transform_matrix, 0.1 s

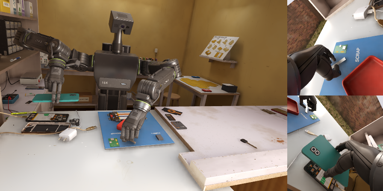R 518 -239 103, 2 -8 -100, 99 14 1, 72, tips 13 -3 105, 19 82 106, 5 82 106, -9 36 47, -19 35 43. L 685 43 11, -1 1 -100, -80 60 1, 6, tips 14 -26 90, 15 -52 92, 6 -37 62, -8 -34 56, -18 -33 50. Base. Camera 1260 -37 375, -93 19 -31, 16 98 12
right matrix: -0.141 0.990 0.022 0.518 0.987 0.143 -0.079 -0.239 -0.081 0.010 -0.997 0.103; gripper: 0.072; thumb: 0.013 -0.003 0.105; index: 0.019 0.082 0.106; middle: 0.005 0.082 0.106; ring: -0.009 0.036 0.047; little: -0.019 0.035 0.043
left matrix: -0.596 -0.803 -0.007 0.685 -0.803 0.596 0.006 0.043 0.000 0.010 -1.000 0.011; gripper: 0.006; thumb: 0.014 -0.026 0.090; index: 0.015 -0.052 0.092; middle: 0.006 -0.037 0.062; ring: -0.008 -0.034 0.056; little: -0.018 -0.033 0.050
base: 0.000 0.000 0.000

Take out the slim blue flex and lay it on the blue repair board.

right matrix: -0.141 0.990 0.022 0.518 0.987 0.143 -0.080 -0.239 -0.083 0.011 -0.997 0.103; gripper: 0.057; thumb: 0.015 0.032 0.104; index: 0.018 0.063 0.107; middle: 0.005 0.065 0.105; ring: -0.009 0.036 0.046; little: -0.018 0.035 0.043
left matrix: -0.560 -0.828 -0.009 0.675 -0.828 0.560 0.006 0.045 0.000 0.011 -1.000 0.025
